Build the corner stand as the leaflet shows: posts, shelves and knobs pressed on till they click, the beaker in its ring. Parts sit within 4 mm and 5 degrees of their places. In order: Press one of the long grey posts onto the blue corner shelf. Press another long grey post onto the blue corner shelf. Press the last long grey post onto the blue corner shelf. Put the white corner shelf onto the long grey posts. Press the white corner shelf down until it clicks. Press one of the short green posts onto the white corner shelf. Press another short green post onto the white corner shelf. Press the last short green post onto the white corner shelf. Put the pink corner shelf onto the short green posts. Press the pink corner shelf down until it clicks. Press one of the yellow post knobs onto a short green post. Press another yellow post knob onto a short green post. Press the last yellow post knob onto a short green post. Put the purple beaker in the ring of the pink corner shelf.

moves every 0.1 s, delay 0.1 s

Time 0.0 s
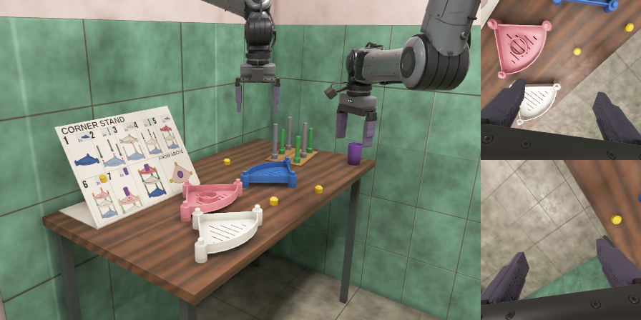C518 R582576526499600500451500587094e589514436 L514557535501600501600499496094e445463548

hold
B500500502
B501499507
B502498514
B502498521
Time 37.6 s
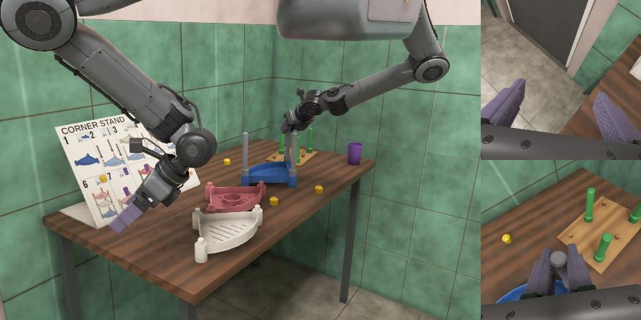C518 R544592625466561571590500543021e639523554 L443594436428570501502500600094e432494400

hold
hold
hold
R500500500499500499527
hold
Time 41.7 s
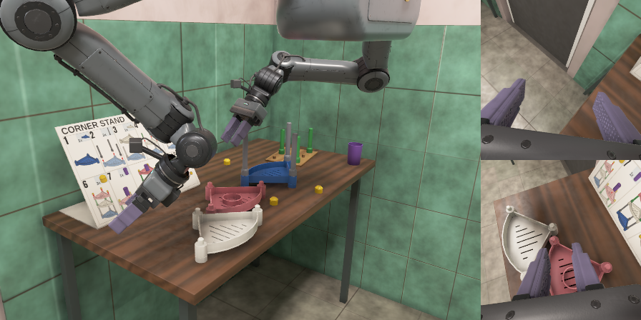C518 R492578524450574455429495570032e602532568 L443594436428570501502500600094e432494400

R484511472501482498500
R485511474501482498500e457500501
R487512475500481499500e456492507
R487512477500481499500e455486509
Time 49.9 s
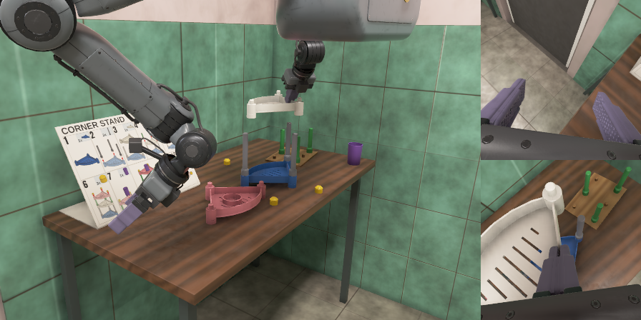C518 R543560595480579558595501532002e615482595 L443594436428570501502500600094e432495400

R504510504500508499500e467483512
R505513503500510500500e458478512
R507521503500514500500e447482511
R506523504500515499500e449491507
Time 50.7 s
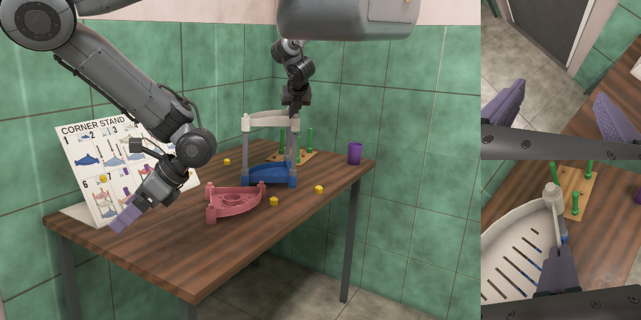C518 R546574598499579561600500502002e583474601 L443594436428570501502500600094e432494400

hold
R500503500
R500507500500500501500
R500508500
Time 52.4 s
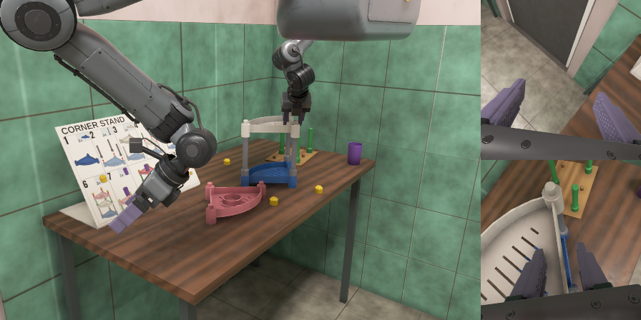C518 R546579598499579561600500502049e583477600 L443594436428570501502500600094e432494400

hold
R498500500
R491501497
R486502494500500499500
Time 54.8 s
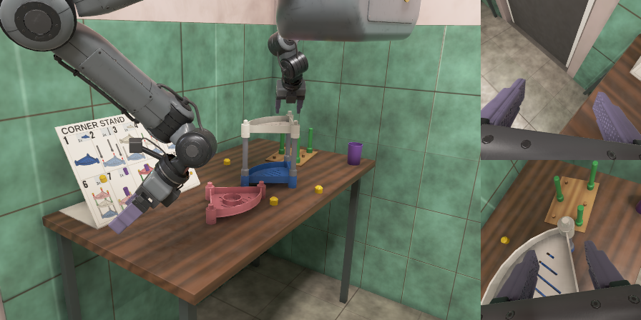C518 R543569609501578563600500499064e583468601 L443594436428570501502500600094e432494400

R503500553503502500500e540511497
R505503553503502500484e534514495
R504505552503502500500e519509496
R502509551503504500500e501506499
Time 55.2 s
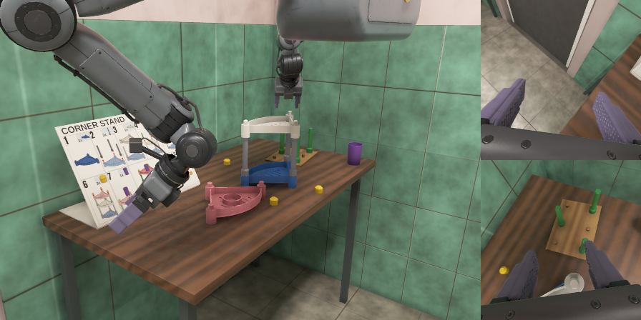C518 R544570633504575566600499496064e599470600 L443594436428570501502500600094e432495399

R499516549503506500500
R499523546502507500500
R498530541502507500500
R499535537503508500500
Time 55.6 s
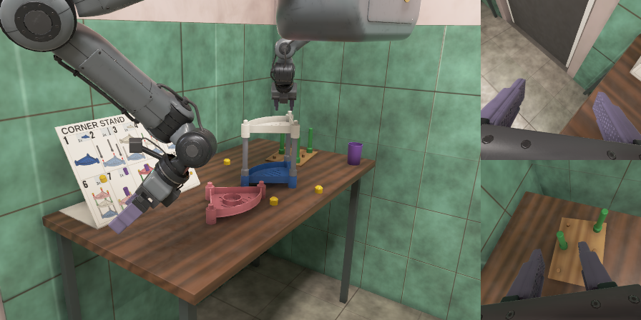C518 R544577654510573568599499486048e595474601 L443594436428570501502500600094e432495399

R500539531503508500500
R502540525502508500500
R503535518502506501500
R502526510502504501500
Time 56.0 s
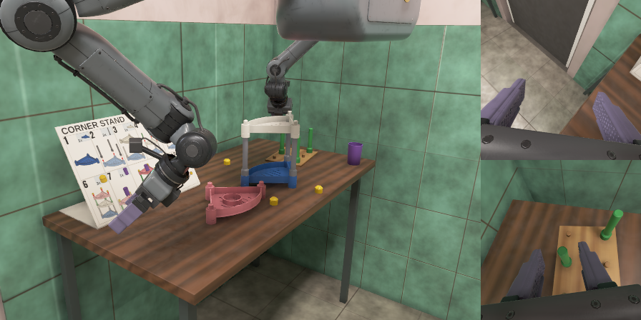C518 R544594668519570569597499474048e580487599 L443594436428570501502500600094e432495399

R502515504501503500500
R500506500500501500500
hold
hold
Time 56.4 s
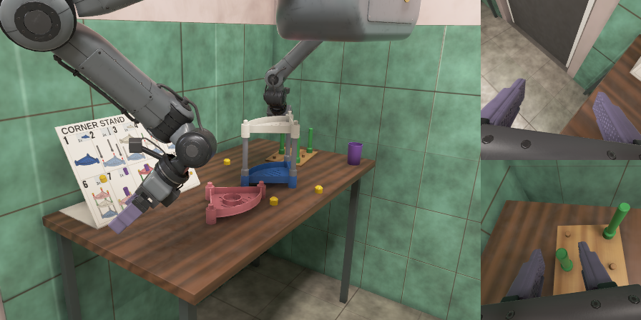C518 R545599670521569569596500471048e574493596 L443594436428570501502500600094e432495399

R500510504
R501519507
R502522507
R503521508
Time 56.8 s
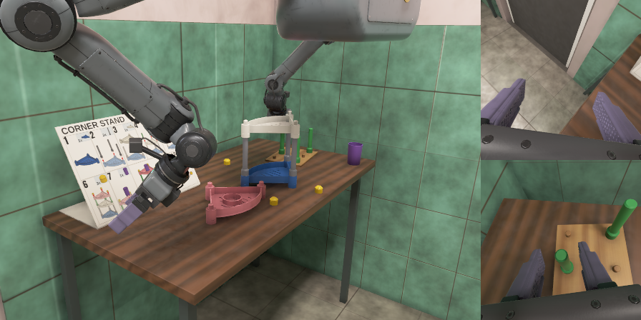C518 R545604672521569569596500471048e572497594 L443594436428570501502500600094e432495399

R502518507
R501514505
R501508503
hold
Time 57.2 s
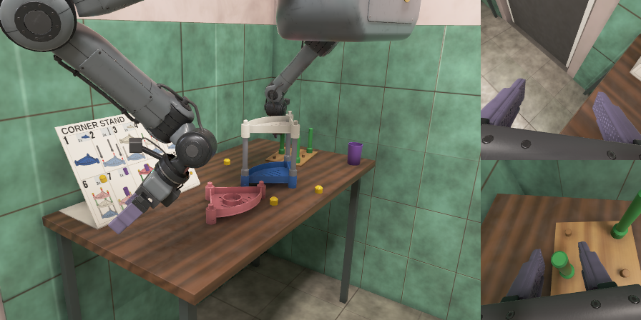C518 R546612674521569569596500471048e566506588 L443594436428570501502500600094e432495399

hold
R500499500500500500460
R500500500500500500460
R500500500500500500460
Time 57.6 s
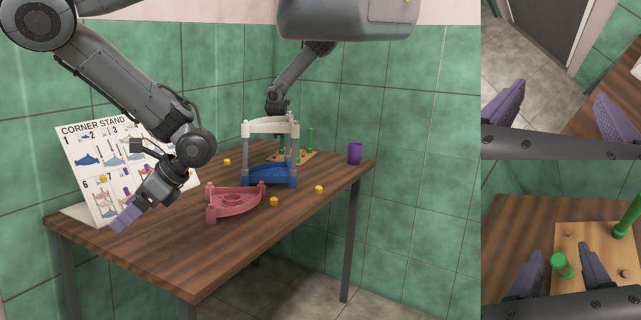C518 R546612675521569569596500471048e566507588 L443594436428570501502500600094e432495399

hold
R500500500500500500460
R500500500500500500469
hold
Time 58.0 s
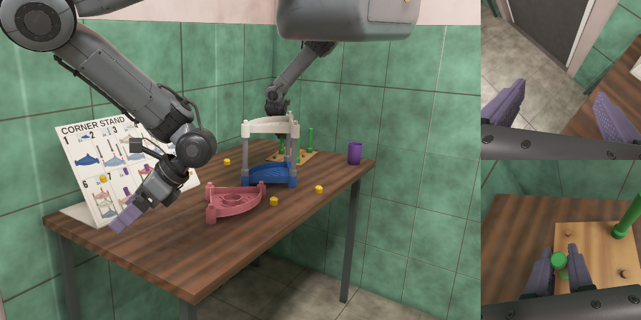C518 R546612675521569569596500471021e566507588 L443594436428570501502500600094e432495399

hold
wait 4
R500489500
R500478500e511475515
R499472500499499500500
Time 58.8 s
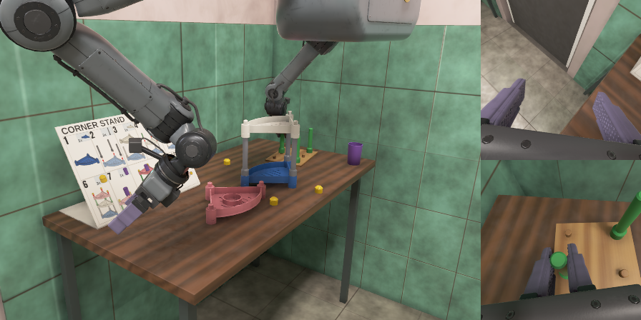C518 R546608674521569569596500471021e567505589 L443594436428570501502500600094e432495399

R496471496499496500500
R491469487500494500500
R486466479500491500500
R481467474500487500500e532470510
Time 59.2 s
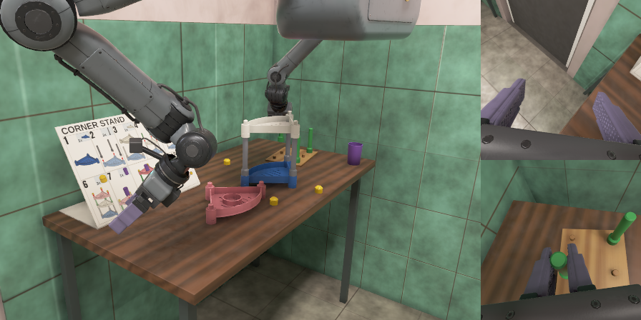C518 R543595670515570570598500478021e576491597 L443594436428570501502500600094e432494400

R478468472500484500500e534473507
R476468469500483500500
R475468466500483500500e527481501
R474469465500484500500e525487499
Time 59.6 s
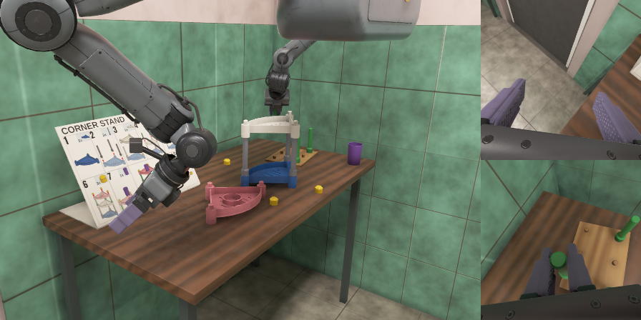C518 R534580657498570572600500502021e589478600 L443594436428570501502500600094e432494400

R475470464500485500500
R475471462500485500500
R476473460500484500500
R477475459500485500500
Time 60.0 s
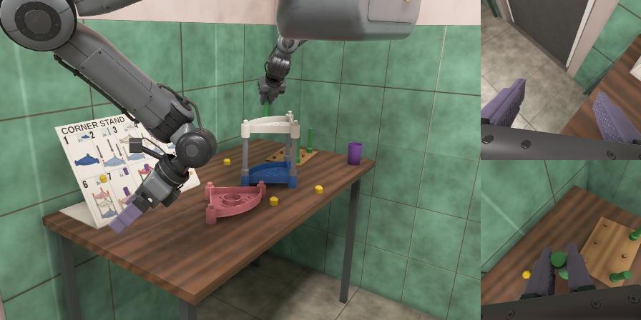C518 R524567640481570569597500526021e599472600 L443594436428570501502500600094e432494400

R478476458500486500500
R479477456500487500500e499491500
R481479454500488500500
R482481453500489500500
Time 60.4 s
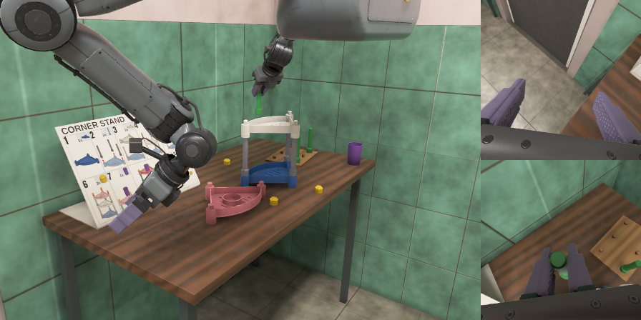C518 R515556620467569564589500546021e602468600 L443594436428570501502500600094e432494400

R483483452500489500500
R483486451500488500500
R484488450500487500500e477495503
R485493451499486500500
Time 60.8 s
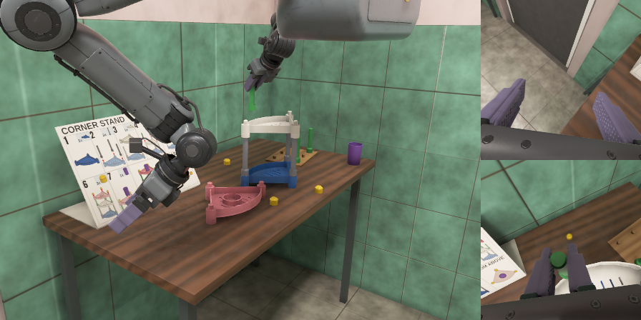C518 R508549598456569557579500561021e596467601 L443594436428570501502500600094e432494400

R486499456500486500500
R490509467500489500500
R494515479500492500500
R497510490
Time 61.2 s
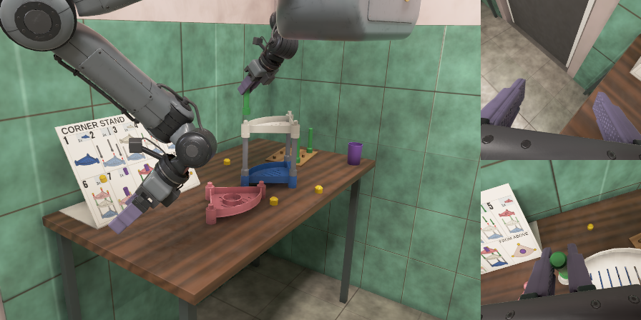C518 R503550581446569548567500574021e589468601 L443594436428570501502500600094e432494400

hold
hold
hold
R500503501499500499500
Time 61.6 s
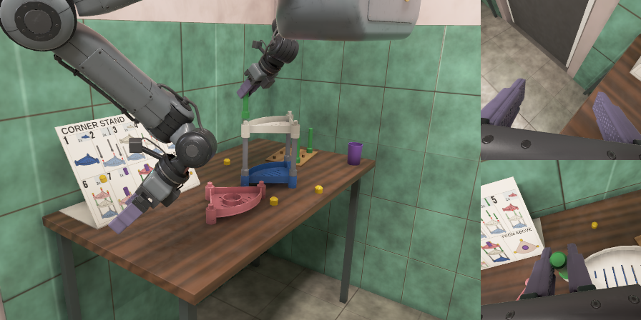C518 R502552580445569547565500576021e589469601 L443594436428570501502500600094e432494400

R501506501
R501508500
R501508500
R500508500
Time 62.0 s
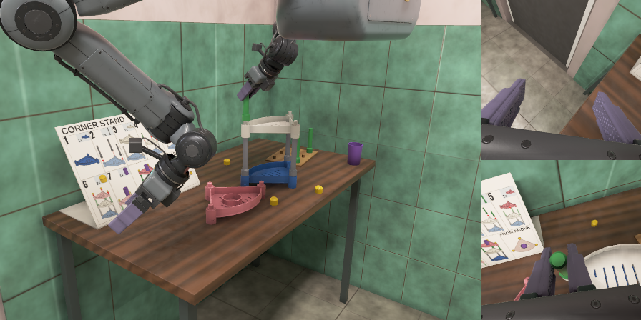C518 R503555580446570546565500576021e589470601 L443594436428570501502500600094e432494400

R500508500
R500507500
R500507500
R500509499
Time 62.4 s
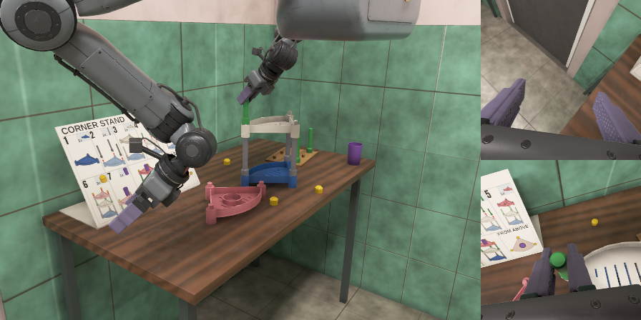C518 R503557580446570547565500576021e590471601 L443594436428570501502500600094e432494400

R501510499
R502506498e504507500
R502501498e505507500
Re502504500
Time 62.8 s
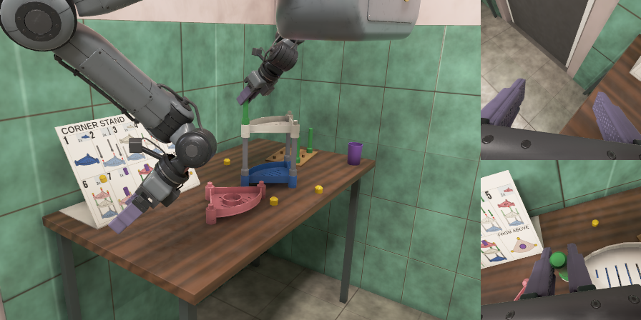C518 R503557580445569547565500576021e591472601 L443594436428570501502500600094e432494400

R500500500
R500500500
hold
R500500500500500500527
hold
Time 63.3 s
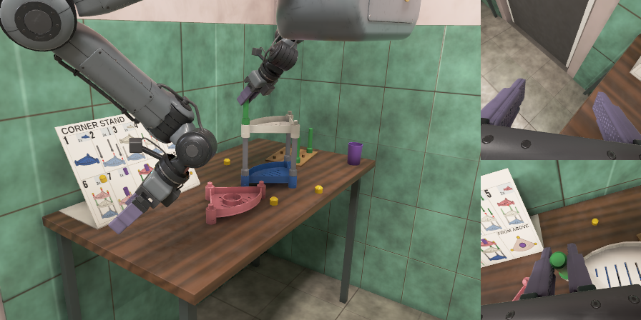C518 R503558580446570546565500576021e591473601 L443594436428570501502500600094e432494400

hold
hold
hold
hold
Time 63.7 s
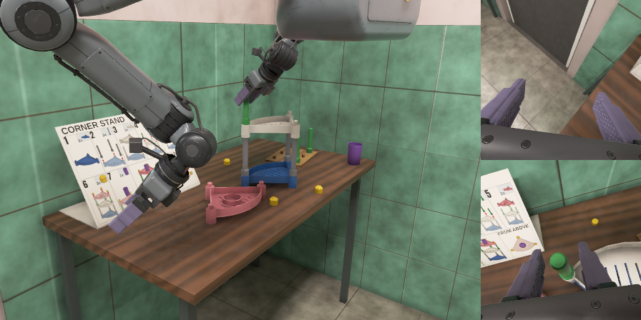C518 R503557580446570546565500576048e591473601 L443594436428570501502500600094e432494400

R500497500
R500484500
R500468500500502500500
R501455504500504500500e476476502
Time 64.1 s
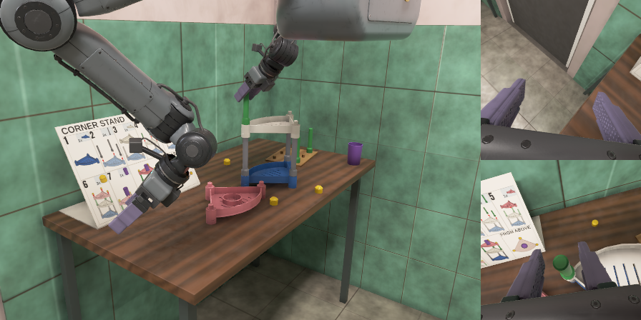C518 R503553579446570546565500576048e592472601 L443594436428570501502500600094e432494400

R501447508501505500500e469454500
R504446514502507500500e477442496
R507448520502508500500e494441492
R510455529502509500500e516454492
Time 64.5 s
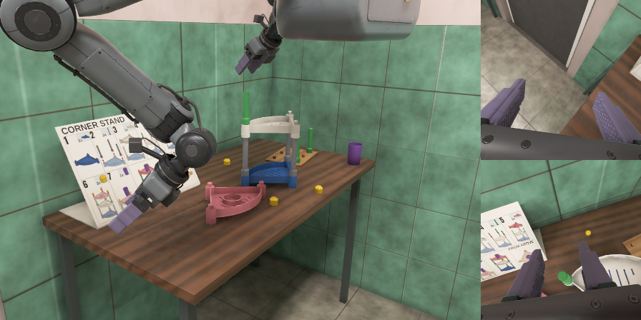C518 R504530583449569551571500571048e583456601 L443594436428570501502500600094e432495400

R513465538501510500500e532477494
R515484545501509500500e541503498
R516503549501507500500
R516517549501506500500
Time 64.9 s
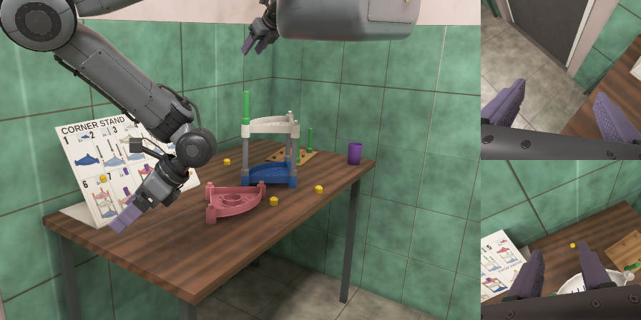C518 R509519601456568558579500561048e595446598 L443594436428570501502500600094e432495400

R516525547501506500500
R515529544501505501500
R515532542501504501500
R516534541501504501500
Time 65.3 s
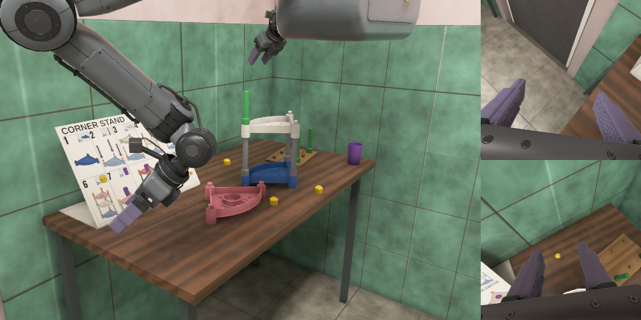C518 R515530621461567563584499554048e611457598 L443594436428570501502500600094e432495400

R516534540502504501500
R519535538502504501500
R520535537501505501500
R522535536501505501500e506515498
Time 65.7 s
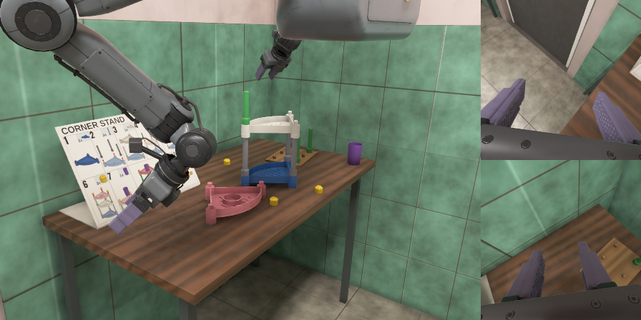C518 R523546639465566566588499548048e618464596 L443594436428570501502500600094e432495400

R523535535501505501500e502515498
R528536533501507501500
R529535531501508501500
R532535527501509500500e495513501
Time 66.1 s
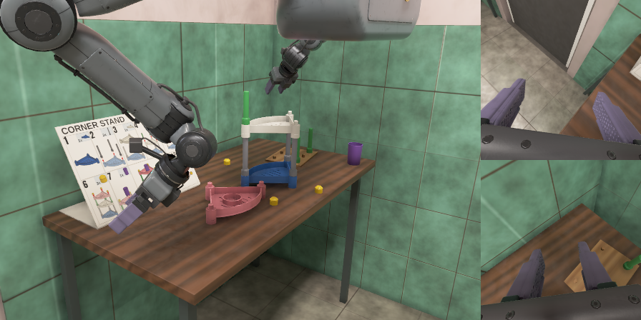C518 R534561655471565570592499539048e618470595 L443594436428570501502500600094e432494400

R535535524500510500500e495513501
R538535520500511501500
R540534518501511501500
R542534515501511500500
